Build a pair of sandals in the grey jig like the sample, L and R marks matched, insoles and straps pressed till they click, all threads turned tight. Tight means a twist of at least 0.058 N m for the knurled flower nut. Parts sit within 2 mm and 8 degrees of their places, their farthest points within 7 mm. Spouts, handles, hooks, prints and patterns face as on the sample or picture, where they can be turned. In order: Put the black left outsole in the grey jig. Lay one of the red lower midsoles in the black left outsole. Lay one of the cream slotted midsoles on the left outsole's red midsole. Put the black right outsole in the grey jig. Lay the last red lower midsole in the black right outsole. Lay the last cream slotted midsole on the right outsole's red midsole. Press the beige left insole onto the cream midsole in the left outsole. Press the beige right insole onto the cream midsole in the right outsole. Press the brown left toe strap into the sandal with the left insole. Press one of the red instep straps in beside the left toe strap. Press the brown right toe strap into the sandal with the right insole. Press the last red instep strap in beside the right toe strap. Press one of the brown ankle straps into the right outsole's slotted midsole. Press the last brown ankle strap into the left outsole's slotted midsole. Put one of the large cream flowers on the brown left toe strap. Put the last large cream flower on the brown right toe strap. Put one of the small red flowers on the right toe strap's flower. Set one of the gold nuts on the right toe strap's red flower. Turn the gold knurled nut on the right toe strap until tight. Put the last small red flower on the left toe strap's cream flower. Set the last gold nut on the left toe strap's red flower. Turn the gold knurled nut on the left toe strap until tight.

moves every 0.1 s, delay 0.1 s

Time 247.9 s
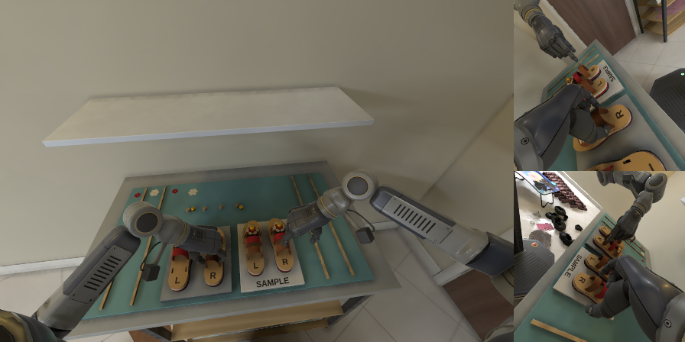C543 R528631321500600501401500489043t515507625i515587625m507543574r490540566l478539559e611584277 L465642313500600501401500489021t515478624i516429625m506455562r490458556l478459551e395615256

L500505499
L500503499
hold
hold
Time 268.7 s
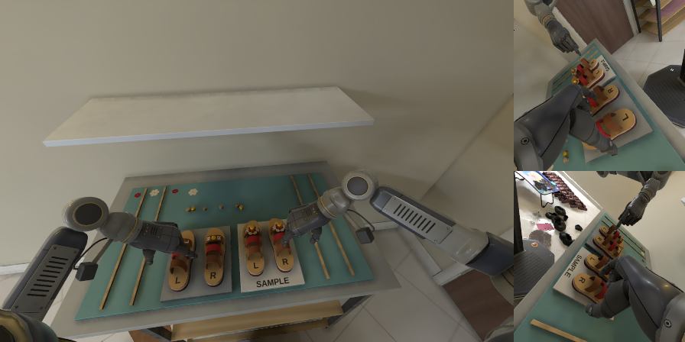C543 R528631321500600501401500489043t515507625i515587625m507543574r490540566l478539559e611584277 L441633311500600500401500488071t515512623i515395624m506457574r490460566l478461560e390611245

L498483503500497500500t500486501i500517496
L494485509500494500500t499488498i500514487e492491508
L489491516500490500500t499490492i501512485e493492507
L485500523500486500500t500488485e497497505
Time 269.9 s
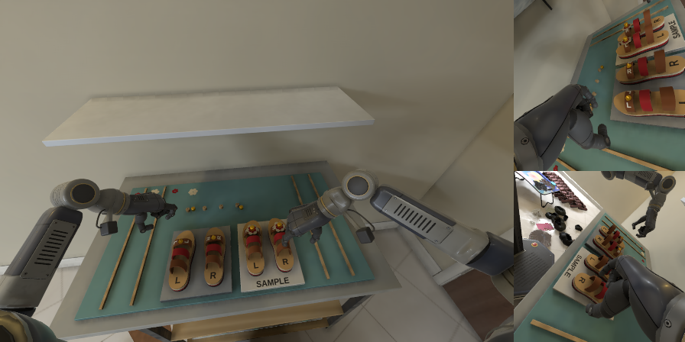C543 R528631321500600501401500489043t515507625i515587625m507543574r490540566l478539559e611584277 L422635340500600499425500434024t516481607i517427607m506457574r490460566l479461559e388608253

L480511530501482500500
L480511530501481500500
L480511530501481501500e501496515
L480510530500482501500e500494517
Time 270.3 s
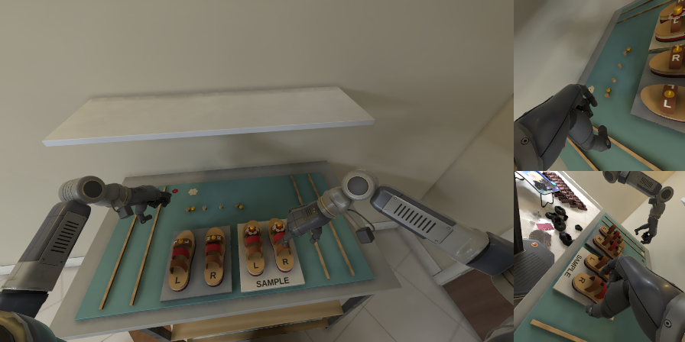C543 R528631321500600501401500489043t515507625i515587625m507543574r490540566l478539559e611584277 L414640354500600500446500416027t516482607i516424607m506457574r490460566l479461560e389608259

L480510531501482500500e502496518
L481510531501481500500e503497519
L481510530501481501500
L480510530500482501500
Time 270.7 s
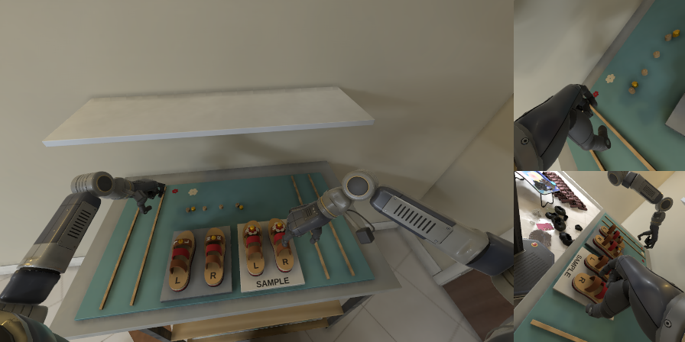C543 R528631321500600501401500489043t515507625i515587625m507543574r490540566l478539559e611584277 L405645368500600499472500404027t516482607i516424607m506457574r490460566l479461560e390606266

L480509530500482501500
L481509531501481501500
L481509531501481500500
L481510529501482500500
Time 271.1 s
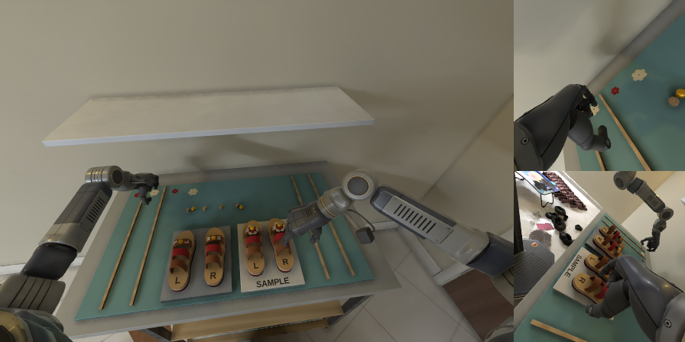C543 R528631321500600501401500489043t515507625i515587625m507543574r490540566l478539559e611584276 L396650381500600499499499400027t516482607i516424607m506457574r490460566l479461560e392603276

L482510528501483501500
L486511523500486501500
L489510517500489501500
L494508509501493501500
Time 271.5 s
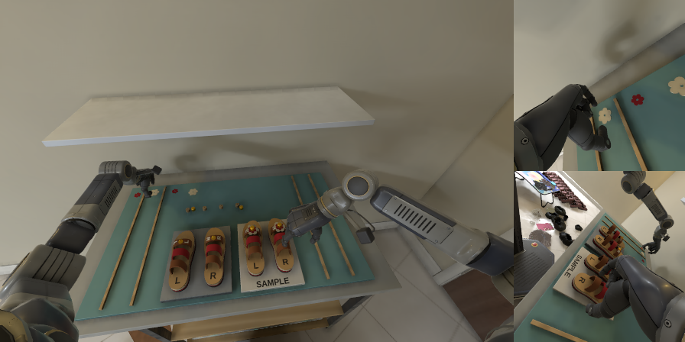C543 R528631321500600501401500489043t515507625i515587625m507543574r490540566l478539559e611584276 L389655393500600499522499402027t516482607i516424607m506457574r490460566l479461560e398599288

L497505503
L500502500
L501500499500500500500
hold
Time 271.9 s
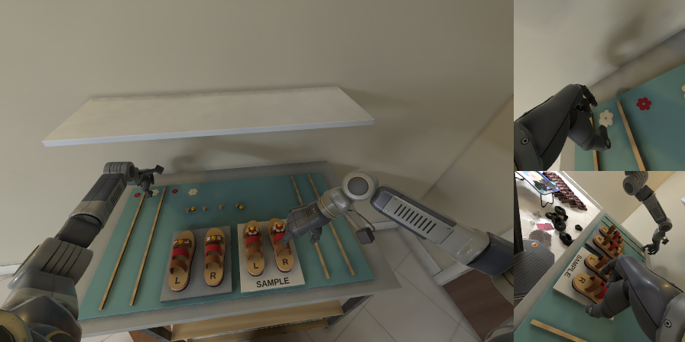C543 R528631321500600501401500489043t515507625i515587625m507543574r490540566l478539559e611584276 L388657395500600500526500403027t516482607i516424607m506457574r490460566l479461560e400599291

L500499499
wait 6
L501499498
hold
L501499499
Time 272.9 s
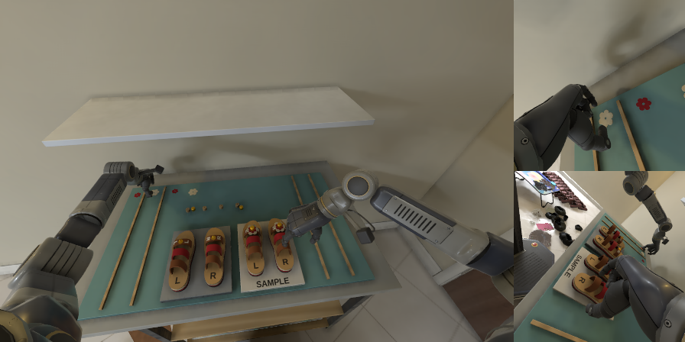C543 R528631321500600501401500489043t515507625i515587625m507543574r490540566l478539559e611584276 L388657395500600500526500403027t516482607i516424607m506457574r490460566l479461560e400599291

hold
L501499499
L500503498
L500507498
L500512498e503499503
L501514499t501495500i501504500
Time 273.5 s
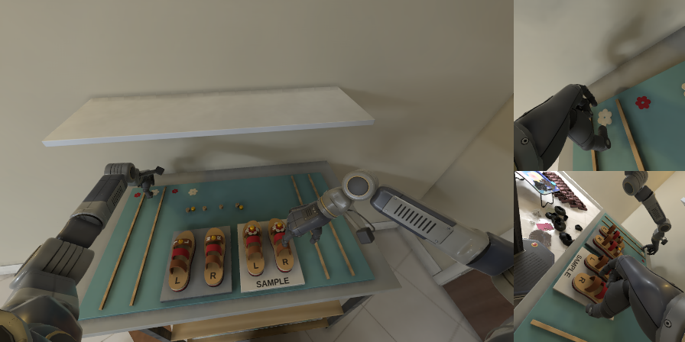C543 R528631321500600501401500489043t515507625i515587625m507543574r490540566l478539559e611584276 L388659394500600500526500403027t516482607i516424607m506457574r490460566l479461560e400599291

L500511499500499500500i501505500
L501505499i501505500
L501501499i500505501
Lt500499500i500505501
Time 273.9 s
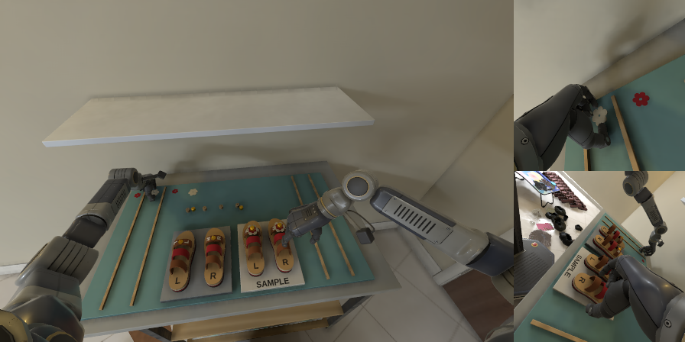C543 R528631321500600501401500489043t515507625i515587625m507543574r490540566l478539559e611584276 L388664394500600500527500404020t517478607i517429607m506457574r490460566l479461560e402599292

Lt499502500i500501500
Lt499499499i500502499m500500498r500500498l500500498
Li501502498m500500497r500500497
L500500498t501496499i501505499m500500497r500500497l501500497
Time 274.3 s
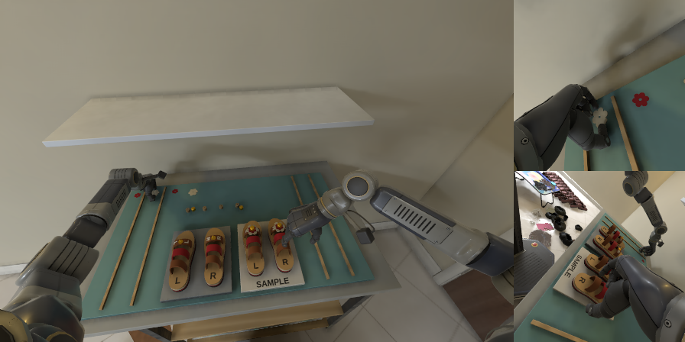C543 R528631321500600501401500489043t515507625i515587625m507543574r490540566l478539559e611584276 L388664395500600500527500404020t516479607i517431608m506456574r490460566l479461559e402599292

Lm500500497r500500497
L500498499m500500497r500500497l501499498
L501496498m500500497r500500497l500500498
L502490496500502500500t499497498m500500497r500500497l500500498
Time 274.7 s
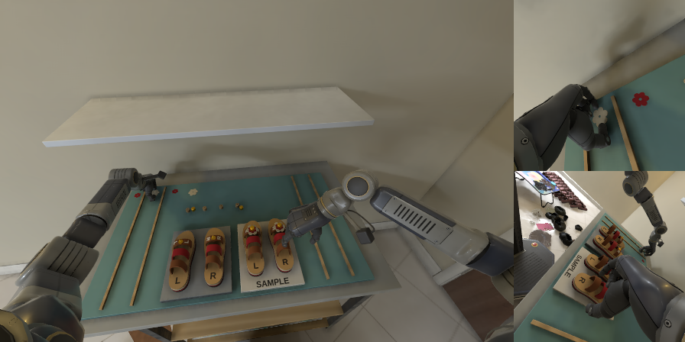C543 R528631321500600501401500489043t515507625i515587625m507543574r490540566l478539559e611584276 L388664395500600500527500404020t517478607i517431608m506456569r490460562l479461556e401599292

L505484493500503500500
L510478486501506500500m500500497r500499498l500499498
L516476479500510500500
L521478472500513500500
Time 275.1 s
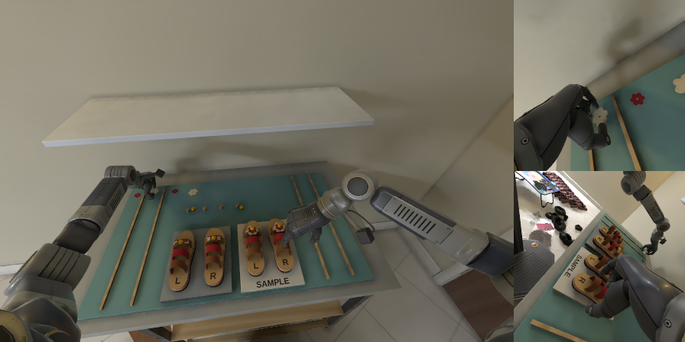C543 R528631321500600500401500489043t515507625i515587625m507543574r490540566l478539559e611584276 L390658391500600500522500402019t517478607i517431609m506456566r490460559l479460554e398601287

L526481467500516499500m500499499r499499499l500499499e487509471
L529484463500518499500
L530486462499518500500
L530488462499518500500
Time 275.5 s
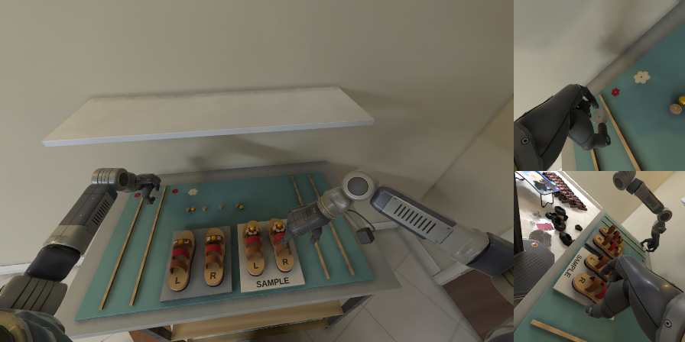C543 R528631321500600500401500489043t515507625i515587625m507543574r490540566l478539559e611584276 L400649378500600501500501400020t517478607i517431609m506456564r490459557l478459552e393605274

L530488462499519499500
L530488462499519499500e497505477
L529488462500519500500e497503478
L530489462500519500500e498504480
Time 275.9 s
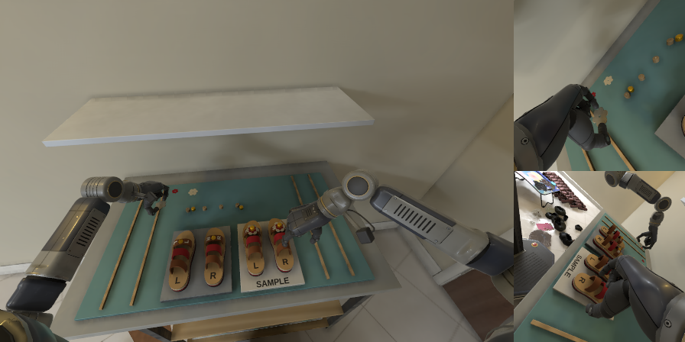C543 R528631321500600500401500489043t515507625i515587625m507543574r490540566l478539559e611584277 L413644362500600500473500404020t517478607i517431609m506455564r490459557l478459552e391609263

L530488462499519499500
L530488462499518499500
L529490463499518500500
L528495464499518500500
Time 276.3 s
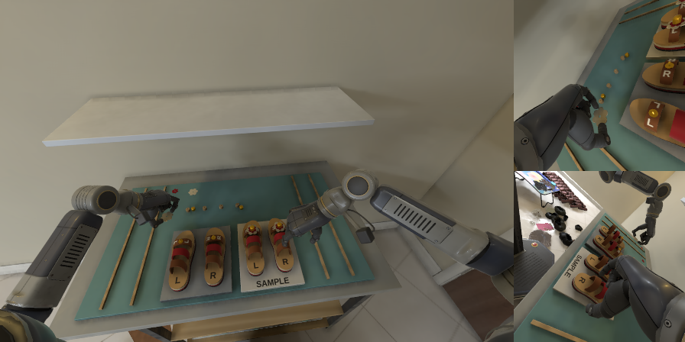C543 R528631321500600500401500489043t515507625i515587625m507543574r490540566l478539559e611584277 L425639346500600501448500415020t517478607i517431609m506455564r490459557l478459552e391611254

L526499466499517499500e502503486
L521504473499513499500e503503488
L515508480500509500500e505504491
L509508489500506500500
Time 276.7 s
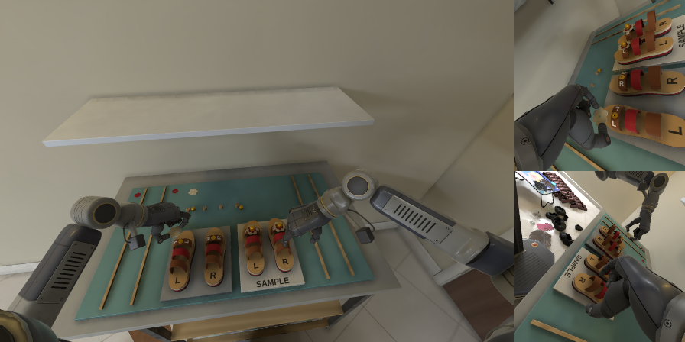C543 R528631321500600501401500489043t515507625i515587625m507543574r490540566l478539559e611584277 L436639332500600500429500429020t517478607i517431609m506455564r490459557l478459552e392613247

L504506495
L501504498
hold
hold
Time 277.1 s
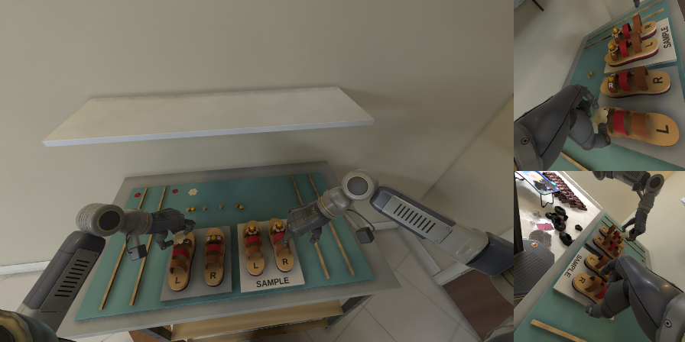C543 R528631321500600500401500489043t515507625i515587625m507543574r490540566l478539559e611584277 L438641329500600500426500433020t517478607i517431609m506455564r490459557l478459552e394615245

L500499499
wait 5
L500500499501500499500
L501500500502500499500
L501501500501500499500
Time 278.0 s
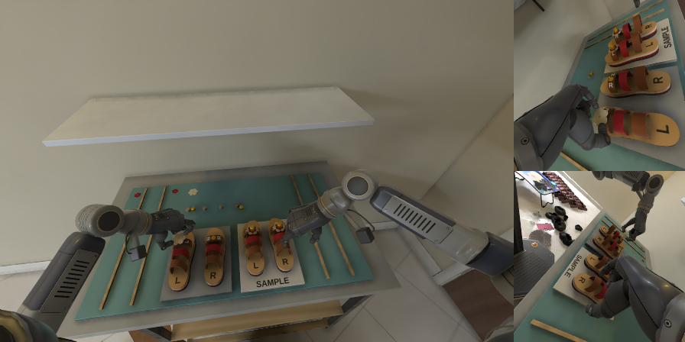C543 R528631321500600501401500489043t515507625i515587625m507543574r490540566l478539559e611584277 L438642330501600501426501433020t517478607i517431609m506455564r490459557l478459552e394615245

L500501499
L500502499
L500502499
L500503499
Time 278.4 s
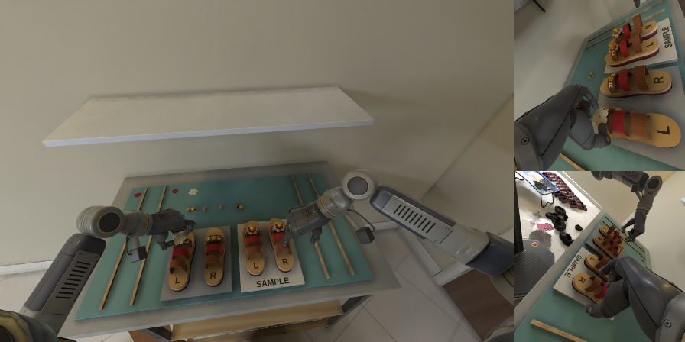C543 R528631321500600501401500489043t515507625i515587625m507543574r490540566l478539559e611584277 L439642330501600501426502433020t517478607i517431609m506455564r490459557l478459552e395616244

L500505499
L500506499t499498499i501506497r500499500
L500506499
hold
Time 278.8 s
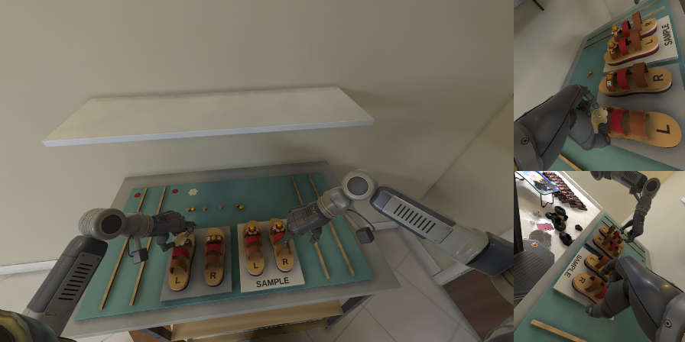C543 R528631321500600501401500489043t515507625i515587625m507543574r490540566l478539559e611584277 L439645330501600501426502433020t517478607i517431608m506455564r490458557l478459552e396616243

hold
hold
Lt499499500i500503499
Lt500500499i500500501
Lt500502500i500498500
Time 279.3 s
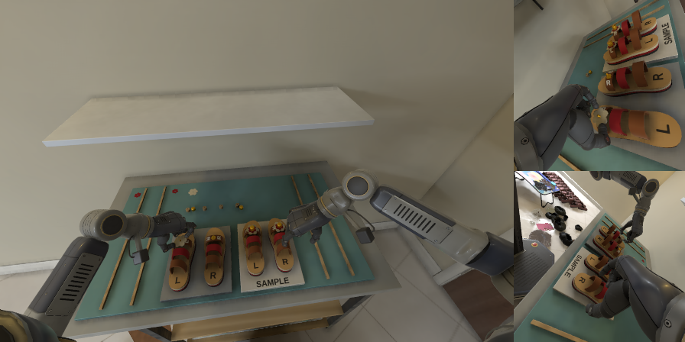C543 R528631321500600501401500489043t515507625i515587625m507543574r490540566l478539559e611584277 L439645330501600501426502433020t517478608i517431608m506455564r490458557l478459552e396617243

L500500499t500503500i500497500
Lt500504500i500495499m500500502r500501502l500501501
Lt500501499i499496499m500501505r500502503
Lm500500506r501503504l501503503
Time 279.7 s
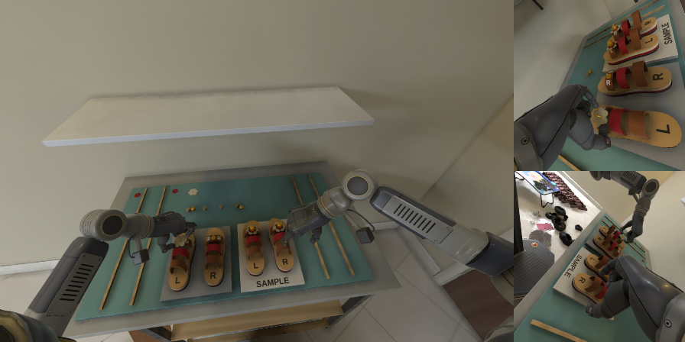C543 R528631321500600501401500489043t515507625i515587625m507543574r490540566l478539559e611584277 L439645330501600501426502433025t517481607i517428608m506455564r490458558l478459552e396617243

Lm500500506r500502503l501501505
Lm500500505r500500502
Lr500500502
Lr500500502l500500502
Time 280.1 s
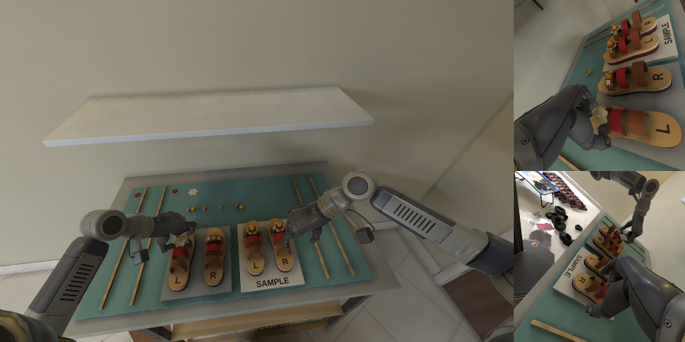C543 R528631321500600501401500489043t515507625i515587625m507543574r490540566l478539559e611584277 L439646330501600501426502433025t517481606i516425607m506456572r490461562l479461557e396617243

Lm500500501r500500502
hold
L500497499r500499501l500500501
L500494499r500499501
L500488502500499500500t500501500i500499500r500499501
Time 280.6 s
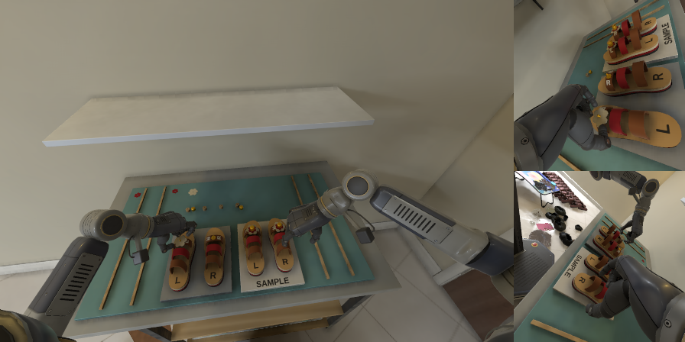C543 R528631321500600501401500489043t515507625i515587625m507543574r490540566l478539559e611584277 L439645330501600501426502433025t517481606i516425607m506456574r490460565l478461559e396617243

L500481506500497500500
L498479514500493500500
L497481522500489500500
L496488530500486500500
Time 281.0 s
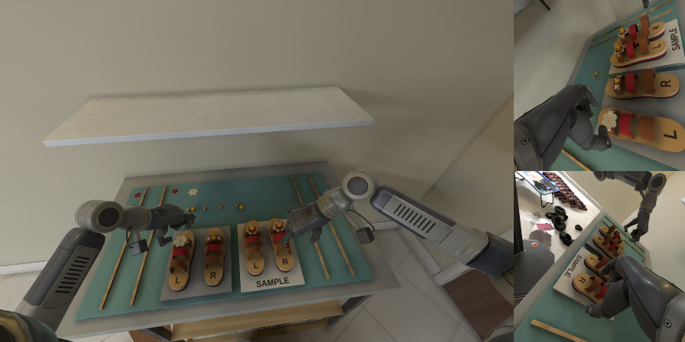C543 R528631321500600501401500489043t515507625i515587625m507543574r490540566l478539559e611584277 L438638333501600501429502429027t517482606i516425607m506456574r490460566l478461560e393614248

L495497536500484500500e497493527
L494505538500482500500e500495526
L494510539500481500500e504498526
L494514539500481501500e507499526
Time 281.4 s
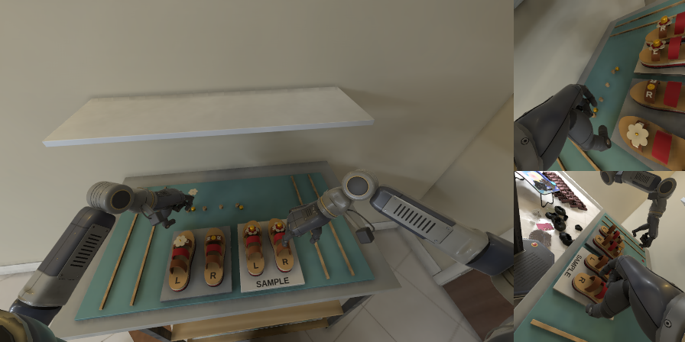C543 R528631321500600501401500489043t515507625i515587625m507543574r490540566l478539559e611584277 L436636348501600500448501415027t517482606i516425607m506456574r490460566l478461560e392611259

L494515539501481501500e509499526
L494515539501482501500
L494515539501482500500
L494516539500481500500
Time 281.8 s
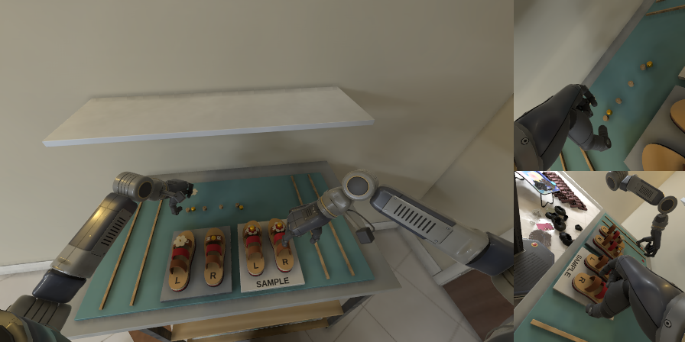C543 R528631321500600501401500489043t515507625i515587625m507543574r490540566l478539559e611584277 L434643366501600500473500404027t517482606i516425607m506456574r490460566l478461560e396610271

L494516539500481501500
L494515539501482501500
L494515537501482501500e516489531
L494515532500484501500
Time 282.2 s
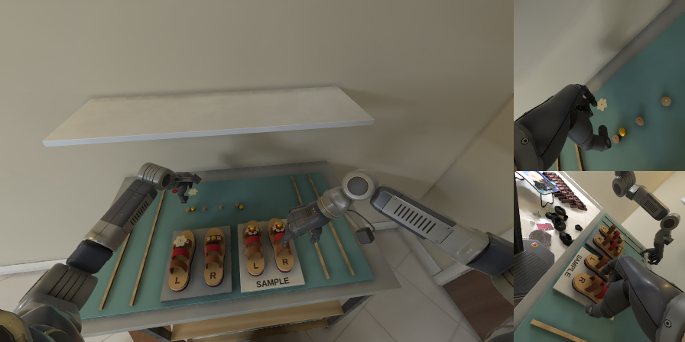C543 R528631321500600501401500489043t515507625i515587625m507543574r490540566l478539559e611584276 L431649383501600500501500400027t517482606i516425607m506456574r490460566l478461560e402608284

L495514525500488501500
L497512516501492501500
L498509508501495501500
L498505502
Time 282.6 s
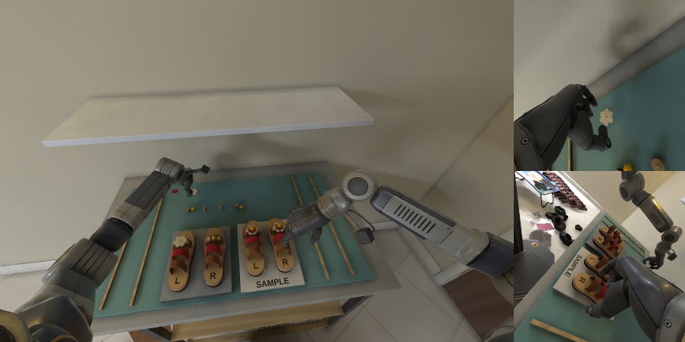C543 R528631321500600501401500489043t515507625i515587625m507543574r490540566l478539559e611584276 L430656394500600499519500402027t517482606i516424607m506456574r490460566l478461560e409605294

hold
hold
hold
hold
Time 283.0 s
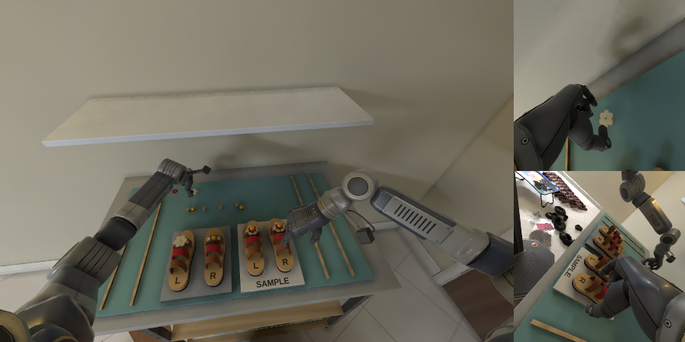C543 R528631321500600501401500489043t515507625i515587625m507543574r490540566l478539559e611584276 L429657395499600500521500402027t517482606i516424607m506456574r490460566l478461560e410605294

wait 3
L500503499
L500508499500499499500
L500513499
L500514499t500496500i500504500
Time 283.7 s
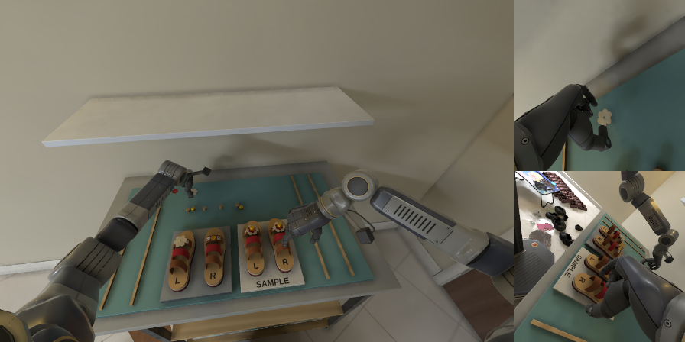C543 R528631321500600501401500489043t515507625i515587625m507543574r490540566l478539559e611584276 L429660395500600500522500402027t517482606i516424607m506456574r490460566l478461560e410605294

L500511499t500495500i500505500
L501506499
Li500505500
Li500505500
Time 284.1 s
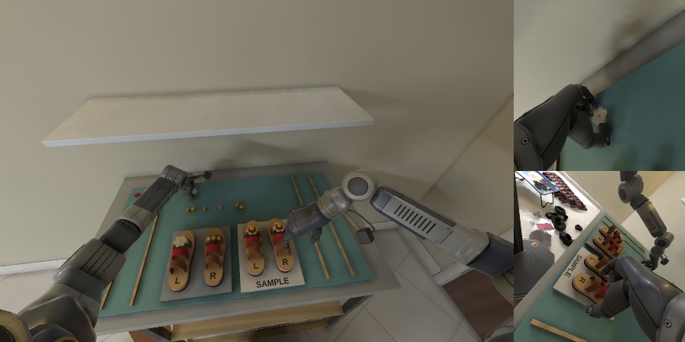C543 R528631321500600501401500489043t515507625i515587625m507543574r490540566l478539559e611584276 L429664396500600500522500402020t517477606i517429607m506456574r490460566l478461560e412607294

Lt500503500i500500501
Lt500500499i500501499m500500499r500500499l501500499
Lt500497499i501505499m500500497r500500497l501500497
Lt500496499
Lm500500497r500500497l501500497
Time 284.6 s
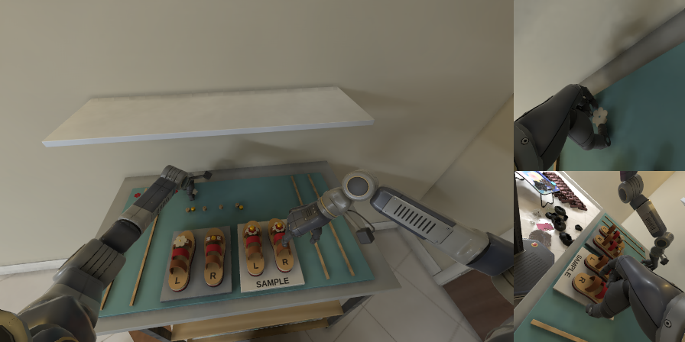C543 R528631321500600501401500489043t515507625i515587625m507543574r490540566l478539559e611584276 L429664395500600500522500402020t517479606i517431607m506456573r490460564l479461558e412607294

L500499499m500500497r500500497
L500497499m500500497l500500498
L501491497500501500500m500500497r500500497l500500498
L503485493500503500500
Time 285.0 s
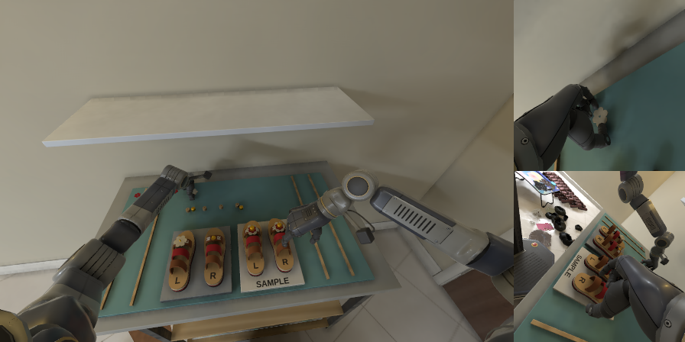C543 R528631321500600501401500489043t515507625i515587625m507543574r490540566l478539559e611584276 L429663395500600500522500402020t517478607i517431608m506456569r490460561l479461555e412607294

L507480486500506500500m500500497r500499498l500499498
L511478479500509500500e486502487
L515478472500513500500e484504482
L518480467500516500500m500499499r499499499l500499499e486506479
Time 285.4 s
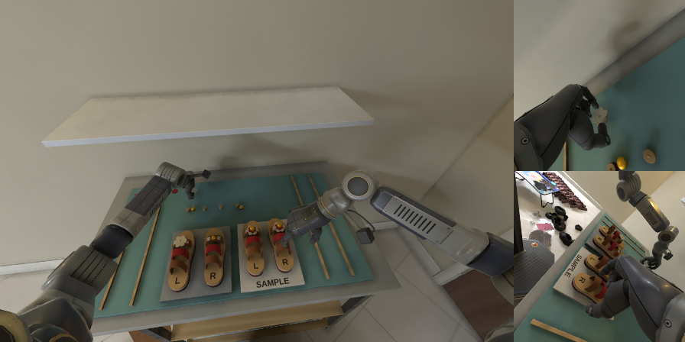C543 R528631321500600500401500489043t515507625i515587625m507543574r490540566l478539559e611584276 L432656390500600500514500401019t517478607i517430608m506456565r490459558l479460553e407607290

L519482464500518500500e488506478
L520484463499518499500
L520485463499518499500
L520485464500518500500
